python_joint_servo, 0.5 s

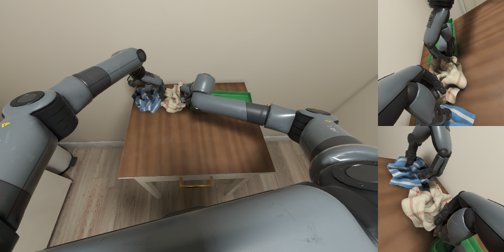R joints 40 45 -59 95 29 -51 50, 639 -121 860, 4 1 -100, 96 27 4, 0, tips 17 41 122, 24 56 124, 6 56 124, -13 52 121. L joints 74 22 -73 44 106 -58 -52, 687 24 886, -3 10 -99, -19 98 10, 30, tips 17 -23 124, 26 -70 125, 6 -70 125, -15 -70 121. Torso joints 695. Base. Head -13 56. Camera 119 -16 1438, 54 -12 -83, -22 -98 0
right.servo_j([0.696, 0.791, -1.031, 1.660, 0.500, -0.898, 0.865])
right.gripper.move(0.000)
right.move_thumb(0.017, 0.041, 0.122)
right.move_index(0.024, 0.056, 0.124)
right.move_middle(0.006, 0.056, 0.124)
right.move_ring(-0.013, 0.052, 0.121)
left.servo_j([1.294, 0.380, -1.267, 0.774, 1.851, -1.014, -0.906])
left.gripper.move(0.030)
left.move_thumb(0.017, -0.023, 0.124)
left.move_index(0.026, -0.070, 0.125)
left.move_middle(0.006, -0.070, 0.125)
left.move_ring(-0.015, -0.070, 0.121)
torso.move(0.695)
base.move(0.000, 0.000, 0.000)
head.move(-0.223, 0.985)

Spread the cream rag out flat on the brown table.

right.servo_j([0.684, 0.817, -1.025, 1.700, 0.507, -0.901, 0.858])
right.move_thumb(0.019, 0.052, 0.118)
right.move_index(0.023, 0.049, 0.122)
right.move_middle(0.006, 0.053, 0.123)
